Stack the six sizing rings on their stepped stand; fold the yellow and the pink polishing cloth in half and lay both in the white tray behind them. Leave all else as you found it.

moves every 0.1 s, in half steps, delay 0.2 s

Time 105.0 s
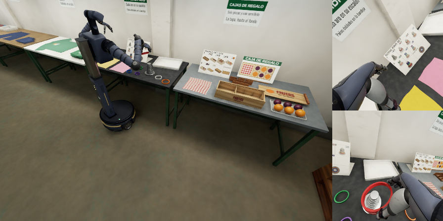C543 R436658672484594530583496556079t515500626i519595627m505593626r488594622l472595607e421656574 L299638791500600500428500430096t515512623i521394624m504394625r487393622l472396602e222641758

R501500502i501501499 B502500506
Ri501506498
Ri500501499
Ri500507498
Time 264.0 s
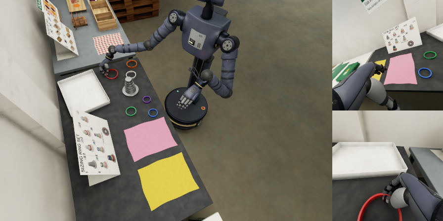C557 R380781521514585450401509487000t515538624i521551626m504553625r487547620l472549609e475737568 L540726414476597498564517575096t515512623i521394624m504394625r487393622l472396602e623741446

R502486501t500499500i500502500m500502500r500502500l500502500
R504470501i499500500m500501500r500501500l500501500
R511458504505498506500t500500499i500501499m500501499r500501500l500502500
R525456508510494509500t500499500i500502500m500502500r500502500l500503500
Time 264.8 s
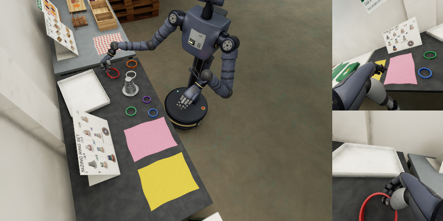C557 R387772524509591459402501482015t515531625i522559626m504561625r486557621l472559610e480740573 L540727414476597498564517575096t515512623i521394624m504394625r487393622l472396602e623741446

R515498505506494506500t500476500i500527499m500524500r501528500l500525497
R508500502t500478498i500521499m500523500r502523500l499523492
Rt500482495i500524494m500523496r501522496l501520490
Rt500486495m500517496r501516496
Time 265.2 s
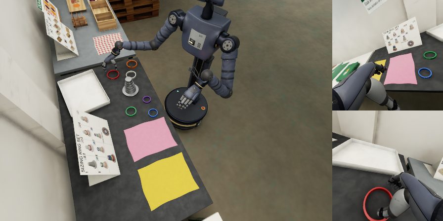C557 R393771526504594467403496477080t515498625i521593626m504592626r487593622l472591609e486744578 L540726414476597498564517575096t515512623i521394624m504394625r487393622l472396602e623741446

Rm500510496r500511496
hold
R502504501r500502499l499504497
R507520504
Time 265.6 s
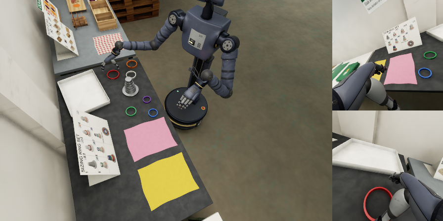C557 R393771526504594467403496477096t515482620i521612620m504613622r488613618l473606601e486744579 L540726414476597498564517575096t515512623i521394624m504394625r487393622l472396602e623741446

R511538505
R511550505l499504497
R508550502500498500500
R504542501
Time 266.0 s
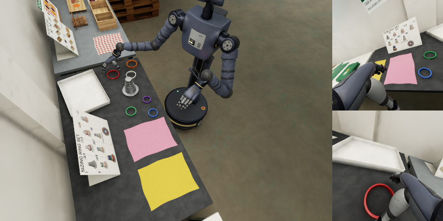C557 R395778527504594467403496477096t515481619i521612620m504613621r488614618l473607600e489745579 L540726414476597498564517575096t515512623i521394624m504394625r487393622l472396602e623741446

R502530501
R500516500l499503498
hold
Rr499500500
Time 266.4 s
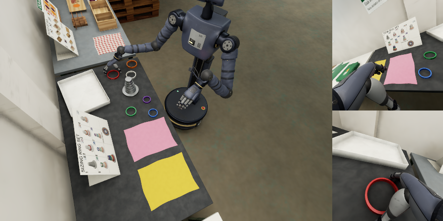C557 R395784527505594467403496476096t515481619i521612620m504613621r488614618l472609599e490746579 L540726414476597498564517575096t515512623i521394624m504394625r487393622l472396602e623741446

R500504500
R500502500
R500496500l500499500
R500490500t500505502i500497502m500496502r499496502l501491506
Rt500512505i500489505m500489504r500488504l500491506
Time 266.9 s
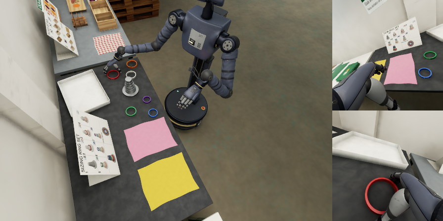C557 R395785527504594467403496476096t515481619i521612620m504613621r488614617l472612597e490746579 L540726414476597498564518575096t515512623i521394624m504394625r487393622l472396602e623741446

R500494500i500489505m500489504l500490506
Rt500509503i500489503m500490502r500491502l500497502
Rt500496498i500502499m500498501l500498501
Rt500501500i500500499m500499501
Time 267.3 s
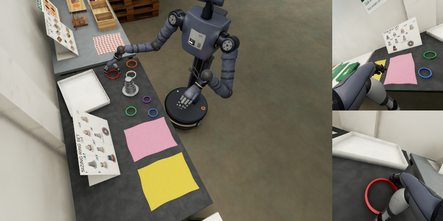C557 R395783527505594467403496476096t515489623i521606624m504605625r488605621l472602603e490746579 L540726414476597498564517575096t515512623i521394624m504394625r487393622l472396602e623741446

Rt500509502i500498501m500499501
Rt500512503i500494502m500496500
hold
Ri500493502m500495500r500499500l500499501
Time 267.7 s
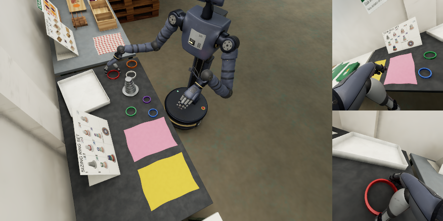C557 R395783527505594467403496476096t515488623i521605623m504602626r487602621l472600604e490746579 L540726414476597498564517575096t515512623i521394624m504394625r487393622l472396602e623741446

Rt500514504i500488504m500490500r500493500l500495502
hold
Ri499489503
R501498498
R505476497
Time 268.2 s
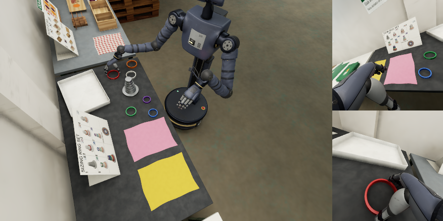C557 R395783527505594467403496476096t515489623i522604625m504600625r487596621l472596606e490746579 L540726414476597498564518575096t515512623i521394624m504394625r487393622l472396602e623741446

R509448492i499493502m501494500l500500501
R519428481t500516504i499500500m501492500
R531420468t500509501i500501499m500499500r500505500l500504499
R538420464
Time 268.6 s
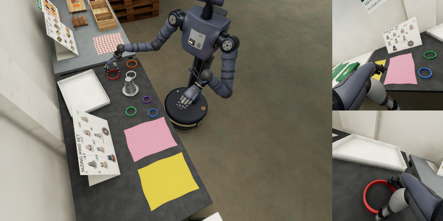C557 R396778526505594467403496476081t515498626i520592628m504596625r487594621l472596606e490746580 L540727414476597498564517575096t515512623i521394624m504394625r487393622l472396602e623741446

R530434470t500490497i501505498m500506500
R515468484
Ri501509497m500504500
Ri500506498
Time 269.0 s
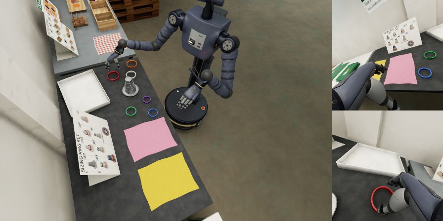C557 R403762520504594467403496476072t515505627i520590628m504595625r487599621l472598606e490746578 L540726414476597498564517575096t515512623i521394624m504394625r487393622l472396602e623741446

Ri500505498
R500500500t500497500i500507498m500503500r500503500l500503498
R496508501494500500500t500490497i500513495m500511498r500510499l500507496
R487522502484500499500t500484494i500520492m500516495r500516495l500512492
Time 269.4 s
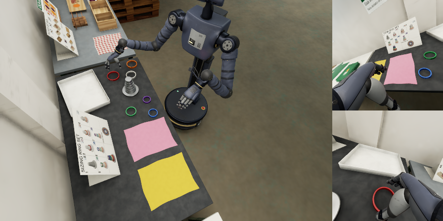C557 R403761519505594467403496476087t515495624i521594627m504599625r487599621l472598606e489746578 L540726414476597498564517575096t515512623i521394624m504394625r487393622l472396602e623741446

R480536504473498498500t500486494i500517492m500514495r500514495
R475542505468498501500t500492496i500508496m500508496
R480536504473498500500i501507495l500505496
R484526503479500500500
